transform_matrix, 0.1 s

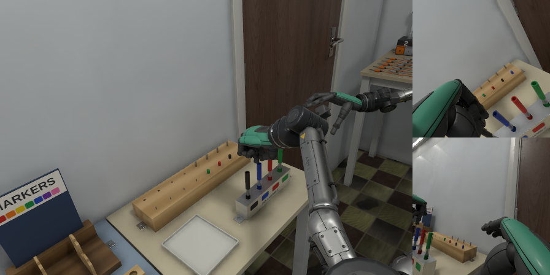R 489 -128 141, 31 79 -53, 69 19 70, 96, tips 15 -12 123, 21 106 124, 4 106 125, -13 107 122, -28 104 102. L 502 202 157, 24 -2 -97, -97 9 -24, 0, tips 21 -44 80, 18 -45 123, 6 -44 74, -10 -40 66, -22 -39 60. Base. Camera 114 709 610, 64 -57 -51, -70 -70 -10
right matrix: -0.651 0.692 0.310 0.489 0.580 0.191 0.792 -0.128 0.489 0.696 -0.526 0.141; gripper: 0.096; thumb: 0.015 -0.012 0.123; index: 0.021 0.106 0.124; middle: 0.004 0.106 0.125; ring: -0.013 0.107 0.122; little: -0.028 0.104 0.102
left matrix: -0.090 -0.967 0.240 0.502 -0.996 0.087 -0.022 0.202 0.001 -0.241 -0.971 0.157; gripper: 0.000; thumb: 0.021 -0.044 0.080; index: 0.018 -0.045 0.123; middle: 0.006 -0.044 0.074; ring: -0.010 -0.040 0.066; little: -0.022 -0.039 0.060
base: 0.000 0.000 0.000

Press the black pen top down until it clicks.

right matrix: -0.652 0.692 0.311 0.489 0.580 0.191 0.791 -0.127 0.488 0.696 -0.526 0.141
left matrix: -0.090 -0.967 0.238 0.501 -0.996 0.087 -0.022 0.232 0.001 -0.239 -0.971 0.153; index: 0.018 -0.046 0.124
